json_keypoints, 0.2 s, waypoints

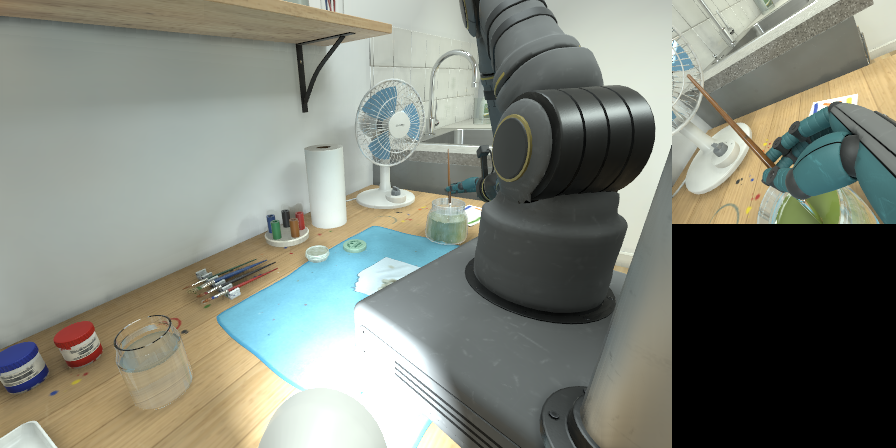R 383 -317 887, 95 16 -29, 9 -97 -22, 3, tips 13 32 104, 20 48 105, 6 47 106. Base. Camera -58 366 1128, 75 -54 -39, -60 -80 -6
{"arm": {"points": [269.5, -335.3, 920.9, 381.9, -305.5, 889.1, 384.0, -327.8, 884.1], "thumb": [12.7, 32.0, 104.4], "index": [20.2, 47.7, 105.3], "middle": [5.7, 47.2, 105.7]}, "base": [0.0, 0.0, 0.000]}

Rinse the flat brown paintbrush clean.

{"arm": {"points": [271.2, -320.6, 920.7, 383.7, -292.4, 888.5, 385.6, -311.8, 884.2], "thumb": [13.0, 37.6, 102.6], "index": [19.6, 44.7, 104.3], "middle": [5.5, 44.6, 104.6]}, "base": [0.4, -0.2, 0.000]}
